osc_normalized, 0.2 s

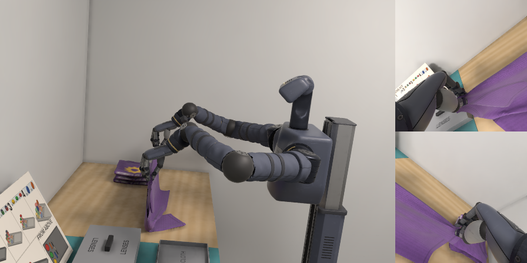R 608 -265 1017, 13 0 -99, 99 3 13, 0, tips 15 37 125, 21 53 126, 3 51 126, -12 47 122, -28 49 109. L 600 160 1017, 13 0 -99, -99 -1 -13, 0, tips 15 -37 125, 22 -52 126, 5 -52 126, -13 -47 122, -28 -49 109. Base. Camera 464 1725 1536, -1 -98 -21, -100 -1 9

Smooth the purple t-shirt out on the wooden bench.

[0.007, -0.001, -0.014, 0.000, 0.000, 0.000, 1.00, 0.000, 0.000, 0.000, 0.000, 0.000, 0.000, 0.000, 0.000, 0.000, 0.000, 0.000, 0.000, 0.000, 0.000, 0.000, 0.007, 0.001, -0.013, 0.000, 0.000, 0.000, 1.00, 0.000, 0.000, 0.000, 0.000, 0.000, 0.000, 0.000, 0.000, 0.000, 0.000, 0.000, 0.000, 0.000, 0.000, 0.000, 0.000, 0.000, 0.000]
